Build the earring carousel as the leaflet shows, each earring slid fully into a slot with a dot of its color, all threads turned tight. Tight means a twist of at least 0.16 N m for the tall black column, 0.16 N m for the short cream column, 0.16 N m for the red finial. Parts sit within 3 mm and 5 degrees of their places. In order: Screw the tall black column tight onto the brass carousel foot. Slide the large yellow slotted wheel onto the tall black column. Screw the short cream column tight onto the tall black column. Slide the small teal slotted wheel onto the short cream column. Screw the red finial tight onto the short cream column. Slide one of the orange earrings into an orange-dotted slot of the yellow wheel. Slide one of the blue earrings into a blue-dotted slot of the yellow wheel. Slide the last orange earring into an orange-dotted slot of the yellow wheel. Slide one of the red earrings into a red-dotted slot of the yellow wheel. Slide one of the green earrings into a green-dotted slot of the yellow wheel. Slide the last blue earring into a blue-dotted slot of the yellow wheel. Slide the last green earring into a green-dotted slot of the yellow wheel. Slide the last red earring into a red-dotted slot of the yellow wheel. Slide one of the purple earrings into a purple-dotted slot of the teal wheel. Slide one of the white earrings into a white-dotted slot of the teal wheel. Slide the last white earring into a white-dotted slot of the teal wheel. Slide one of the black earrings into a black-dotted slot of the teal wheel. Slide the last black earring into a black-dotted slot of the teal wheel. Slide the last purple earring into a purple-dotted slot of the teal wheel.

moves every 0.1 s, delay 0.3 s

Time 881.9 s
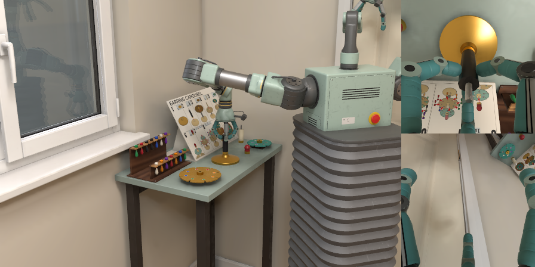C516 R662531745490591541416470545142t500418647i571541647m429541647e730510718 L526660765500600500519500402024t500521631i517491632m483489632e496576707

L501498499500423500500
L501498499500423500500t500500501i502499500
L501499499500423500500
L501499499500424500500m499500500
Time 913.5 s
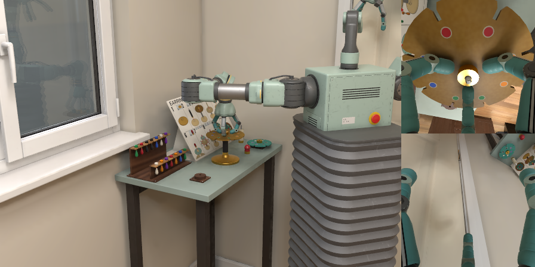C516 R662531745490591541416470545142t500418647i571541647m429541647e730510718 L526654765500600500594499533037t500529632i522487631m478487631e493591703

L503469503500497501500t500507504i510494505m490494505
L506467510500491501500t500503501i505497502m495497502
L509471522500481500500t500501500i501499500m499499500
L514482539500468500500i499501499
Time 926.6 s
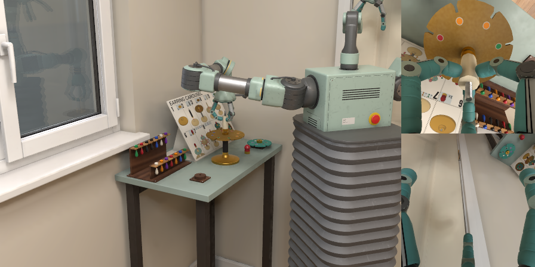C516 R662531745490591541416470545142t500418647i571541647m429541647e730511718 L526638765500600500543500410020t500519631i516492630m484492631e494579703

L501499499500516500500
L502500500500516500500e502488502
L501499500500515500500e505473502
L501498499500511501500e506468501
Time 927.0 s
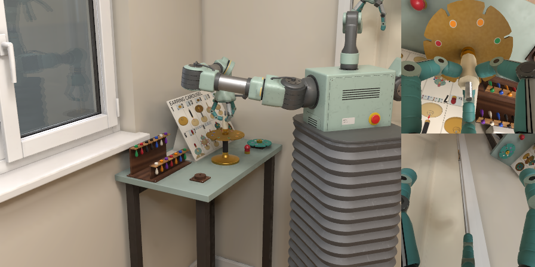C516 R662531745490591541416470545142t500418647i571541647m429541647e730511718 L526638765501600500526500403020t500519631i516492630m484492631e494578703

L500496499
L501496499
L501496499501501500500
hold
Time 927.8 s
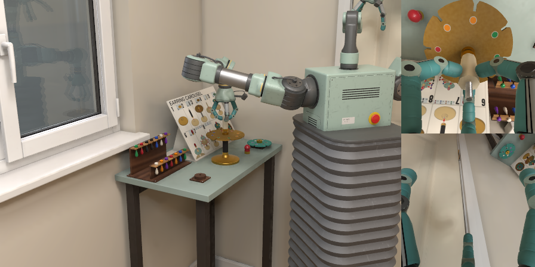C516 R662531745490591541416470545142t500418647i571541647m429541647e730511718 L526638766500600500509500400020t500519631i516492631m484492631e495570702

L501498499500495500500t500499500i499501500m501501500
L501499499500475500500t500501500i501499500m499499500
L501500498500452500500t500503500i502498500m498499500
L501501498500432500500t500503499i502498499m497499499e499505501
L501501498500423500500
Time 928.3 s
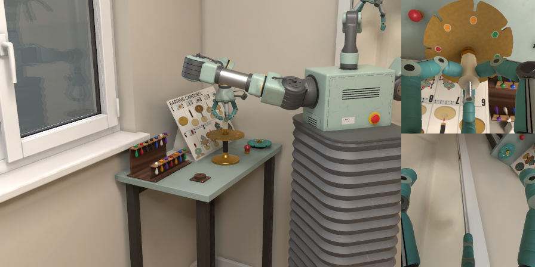C516 R662531745490591541416470545142t500418647i571541647m429541647e730511718 L526638766500600500512500401022t500520631i517492631m484492632e495570702

L501499499500420500500
L501499499500420500500t500501501i501499501m498499501
L501499499500419500500i501498501m498498501
L501499499500419500500
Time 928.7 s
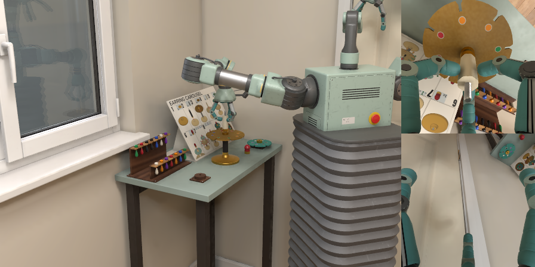C516 R662531745490591541416470545142t500418647i571541647m429541647e730510718 L525638765500600500572500431027t500523631i519490631m481491631e495572702

L501499499500419500500t500501501i501498501m499498501
L501498499500419500500i501499501e500506503
L501498499500419500500
L501498499500419500500
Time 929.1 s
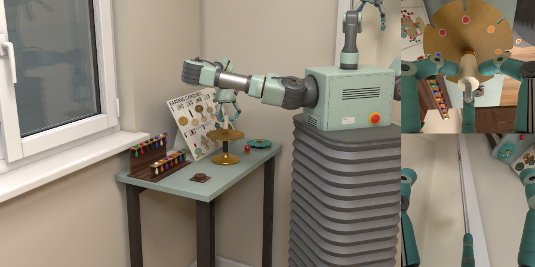C516 R662531745490591541416470545142t500418647i571541647m429541647e730510718 L525638765500600500599500512030t500524632i520489631m479489632e494575702

L502499499500419500500
L502499500500419500500
L501499499500419500500e500504502
L501498500500419500500
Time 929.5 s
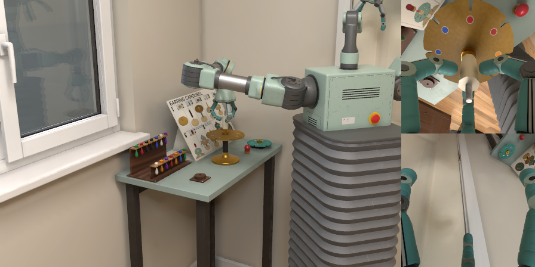C516 R662531745490591541416470545142t500418647i571541647m429541647e730511718 L525638765500600500554500584032t500525632i521488632m479488632e494577703

L501498499500419500500
L502498499500419500500
L501499499500419500500
L501499499500420500500
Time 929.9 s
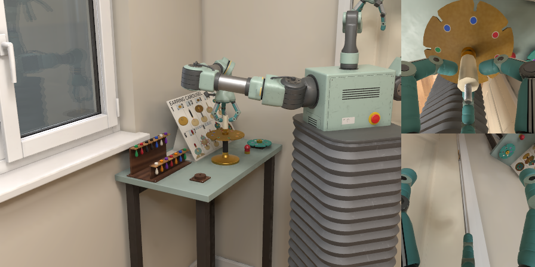C516 R662531745490591541416470545142t500418647i571541647m429541647e730510718 L525638765500600500469500595032t500525632i521488632m479488632e494579703

L501499499499420500500
L501498499499419500500
L501498499500419500500
L501498499500419500500
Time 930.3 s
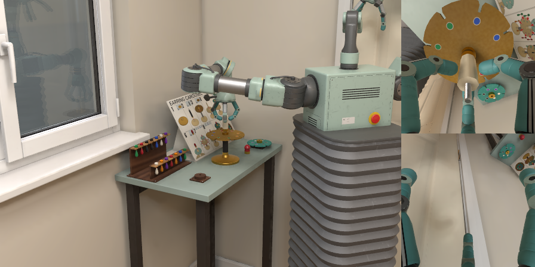C516 R662531745490591541416470545142t500418647i571541647m429541647e730510718 L526638765500600500407500537032t500525632i521488632m479488632e493582703

L501499499500419500500
L501499499500419500500e500508502
L501499500500419500500
L501498500500422500500
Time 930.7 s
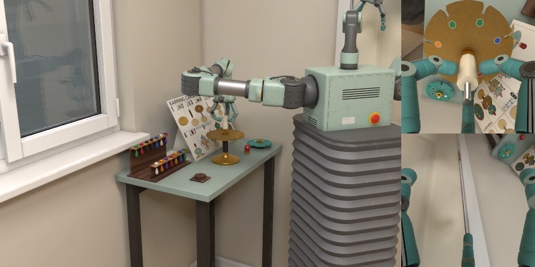C516 R662531745490591541416470545142t500418647i571541647m429541647e730510718 L526638765500600500412500452032t500525632i521488632m479488632e493585703

Re500501502 L502499500500438500500e501523506
L501498499500455500500e503534508
L501499499500470500500e504541509
L501499499500477500500e505539509
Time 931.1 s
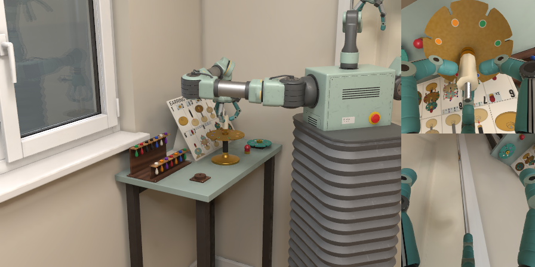C516 R662531745490591541416470545142t500418647i571541647m429541647e731510718 L526638765500600500480500402032t500525632i521488632m479488632e493589704

L501499499500479500500
L501499499500479500500
L502499499500479500500
L502498499500481500500
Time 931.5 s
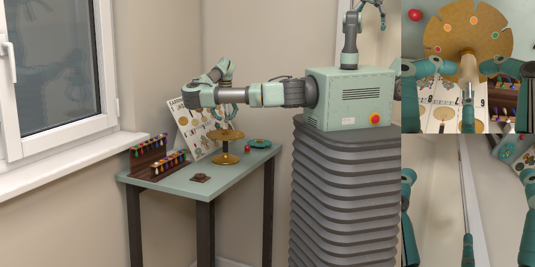C516 R662531745490591541416470545142t500418647i571541647m429541647e730511718 L525638765500600500517500401032t500525632i521488632m479488632e494601706

L502498499500487500500
hold
hold
L501499499
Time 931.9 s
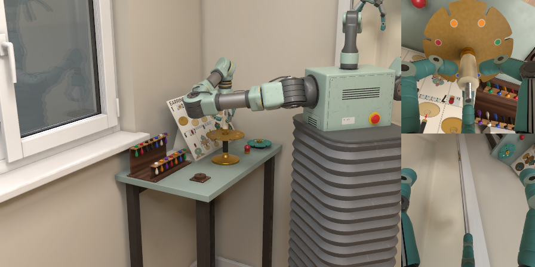C516 R662531745490591541416470545142t500418647i571541647m429541647e730511718 L526638765501600500538500408032t500525632i521488632m479488632e496608708

hold
Lt500498500i499501500m501500500
L501499499500501500500t500494500i496502500m504502500
L501498499500502500500
L501498499500503500500i496502500m504502500
L501498499500504501500t500502500i496502500m504502500
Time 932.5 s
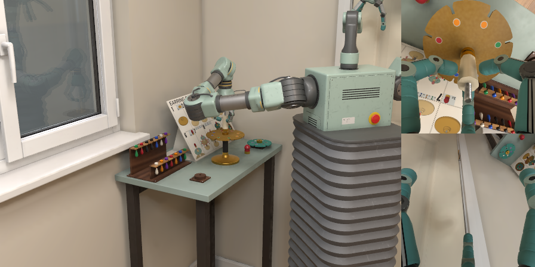C516 R662531745490591541416470545142t500418647i571541647m429541647e730511718 L526638765501600500541500409031t500524632i520488632m479488632e496608708

L501499499500508501500i501500500m502501500
L501499499500514500500t500497498i496503497m504502497e498493498
L501499499500530500500t500492496i490506493m510506493
L501498499500550500500t500488493i484509489m515508488e495478495
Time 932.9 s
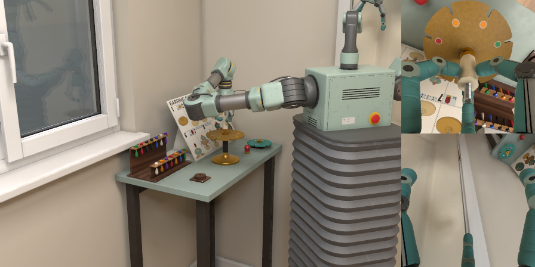C516 R662531745490591541416470545142t500418647i571541647m429541647e730511718 L526638765500600500538500408024t500521633i517490633m483490633e496608708

L501498499500566500500t500491495i487508491m513506491
L501498499500575500500i488507492
L501498499500577500500t500491495i487508491m514506491
L501498499500578500500t500490494i486509490m515507490
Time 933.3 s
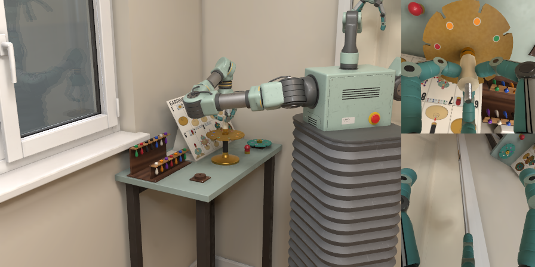C516 R662531745490591541416470545142t500418647i571541647m429541647e730511718 L526639765500600500504500400020t500519631i516490631m484492631e495603707

L501498499500578500500
L501498499500579500500
L501498499500579500500
L501498499500579500500
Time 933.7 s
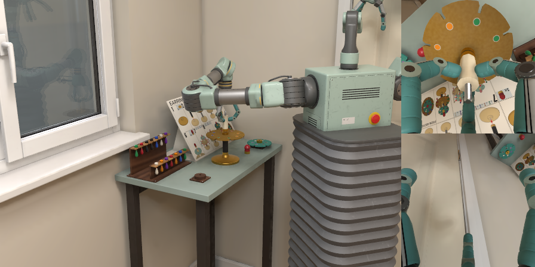C516 R662531745490591541416470545142t500418647i571541647m429541647e730511718 L526639765500600500428500430020t500518631i516490632m484492632e494597706

L501498499500579500500
L501498499500579500500
L501498499500579500500
L501498499500579500500
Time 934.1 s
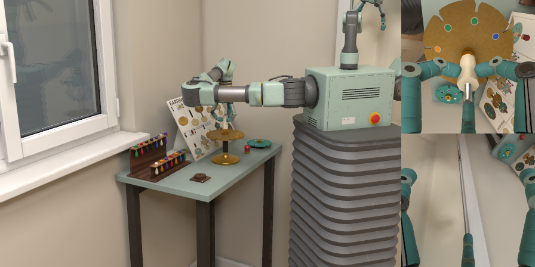C516 R662531745490591541416470545142t500418647i571541647m429541647e730511718 L526639765500600499400500509020t500518631i516490632m484492632e494593705

L501498499500579500500
L501498499500579500500
L501498499500579500500
L501498499500579500500
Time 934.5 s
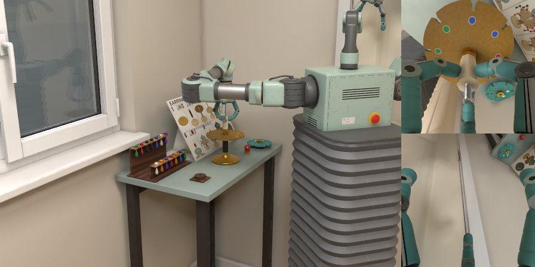C516 R662531745490591541416470545142t500418647i571541647m429541647e730511718 L526639765500600500442500581020t500518631i516490632m484492632e493589704

L501498499500579500500
L501498499500579500500
L501498499500579500500
L501498499500579500500m515506490
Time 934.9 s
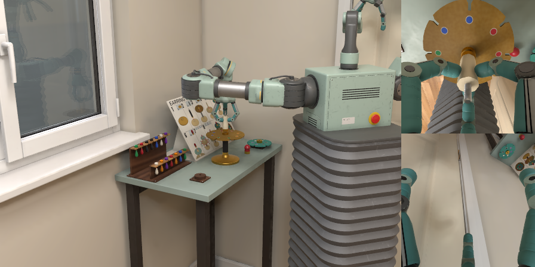C516 R662531745490591541416470545142t500418647i571541647m429541647e730511718 L526639765499600500524500597020t500518631i516490632m484492632e493586704

L501498500500579500500
L501498500500579500500
L501498500500579500500
L501498500500579500500
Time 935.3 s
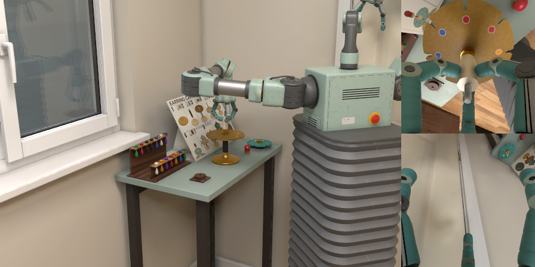C516 R662531745490591541416470545142t500418647i571541647m429541647e730511718 L526639765500600500589500546020t500518631i516490632m484492632e493584703

L501498499500579500500
L501498499500578500500
L501498499500565500500
L501498499500547500500
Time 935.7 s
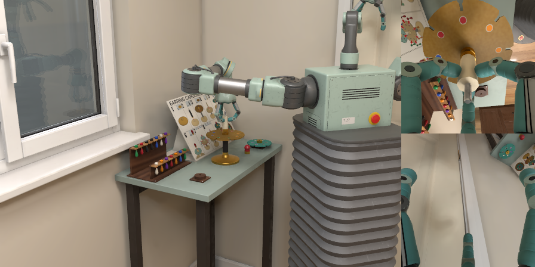C516 R662531745490591541416470545142t500418647i571541647m429541647e730511718 L526639765500600500593500462020t500518631i516490632m484492632e493581703

L501498499500529500500
L501498500500520500500
L501498499500516500500
L501498499500516500500
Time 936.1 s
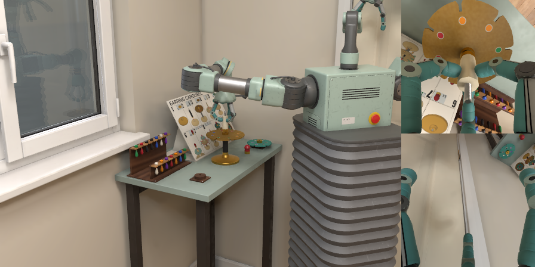C516 R662531745490591541416470545142t500418647i571541647m429541647e730511718 L526639765500600500548500412020t500518631i516490632m484492632e494580702

L501498499500515500500
L501498499500516500500
L502498500500515500500e501493501
L502498500500516501500e504478502
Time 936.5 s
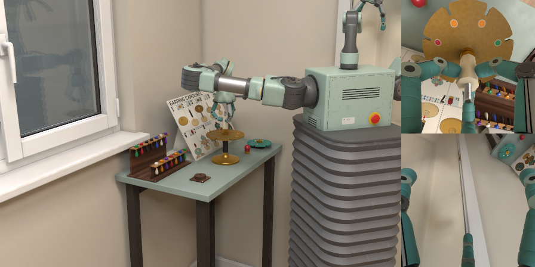C516 R662531745490591541416470545142t500418647i571541647m429541647e730511718 L526639765501600500531500405020t500518631i516490632m484492632e494579702

L501498499500512501500e505472501
L501498499500508501500m515505490
hold
hold
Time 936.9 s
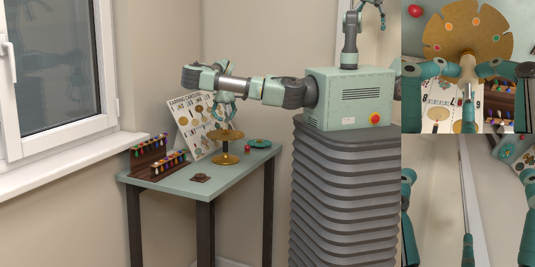C516 R662531745490591541416470545142t500418647i571541647m429541647e730511718 L526639765500600500514500401020t500518631i516490632m484492632e494574703

hold
Lt500491494m514505491
Lt500496497i493504495m507502496
L502498500500495500500t500501500i499500500m500501500
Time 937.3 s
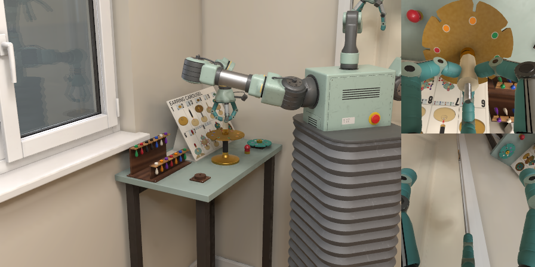C516 R662531745490591541416470545142t500418647i571541647m429541647e730511718 L526639765500600500509500400020t500518631i516490632m484491632e495572703

L502498500500475500500t500502500i501499500m499499500
L502498500500452500500t500503500i502499500m498499500
L501498499500432500500t500503500i503498500m497498500
L501499499500423500500t500503500i503498500e499504500
L501498498500420500500
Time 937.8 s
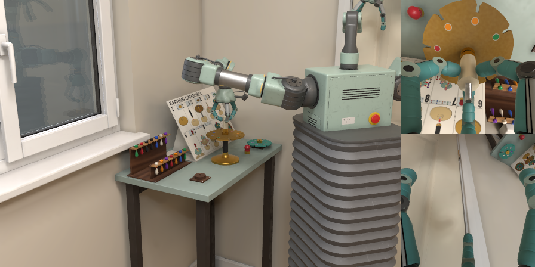C516 R662531745490591541416470545142t500418647i571541647m429541647e730511718 L526639766500600500529500404024t500521632i517490632m483490632e495572703

L501499499500419500500m498499500
L501498499500419500500i501500500
L501499499500419500500m499499500
L501499499500419501500t500501501
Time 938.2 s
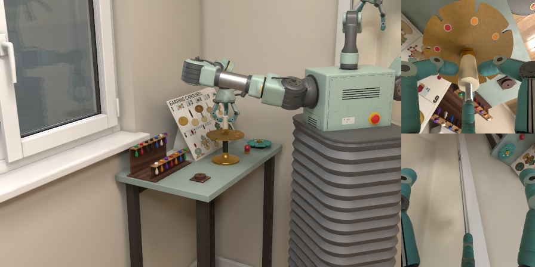C516 R662531745490591541416470545142t500418647i571541647m429541647e730511718 L526639765500600500591500458030t500524632i520488632m480489632e495574703

L501499499500419501500
L501499499500419501500
L501498499500419500500
L501498499500419500500
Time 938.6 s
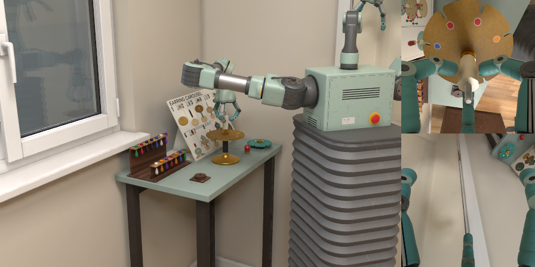C516 R662531745490591541416470545142t500418647i571541647m429541647e730511718 L526639765500600500590500544032t500525632i520488632m479488632e494577703

L501498499500419500500e500507503
L501498499500419500500
L501498500500419501500
L502499499500419500500
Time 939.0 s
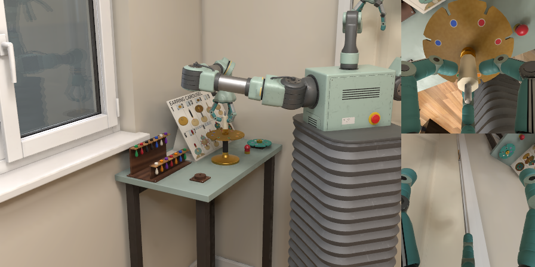C516 R662531745490591541416470545142t500418647i571541647m429541647e730511718 L526639765500600499523500597032t500525633i520488632m479488632e494580703

L502499500500419500500
L502499499500419500500
L501499499500419500500e500505501
L501498499500419501500
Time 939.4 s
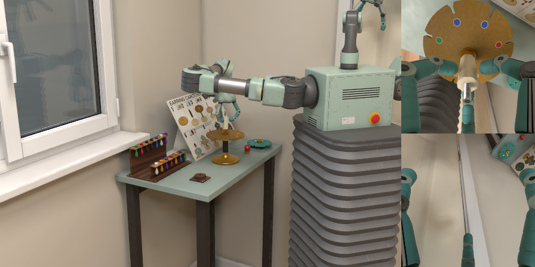C516 R662531745490591541416470545142t500418647i571541647m429541647e730510718 L526639765500600500440500580032t500525633i520488632m479488632e493582703

L501498499500419500500
L501498499500419500500
L501499499500419500500
L501499499500419500500
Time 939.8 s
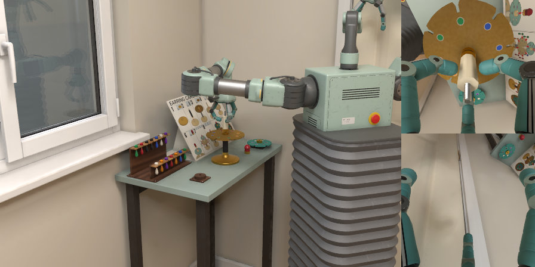C516 R662531745490591541416470545142t500418647i571541647m429541647e730511718 L526639765500600500400500504032t500525633i520488632m479488632e493584703

L501499499500419500500
L501498500500419500500
L501498499500421500500
L501498500500435500500e503524506
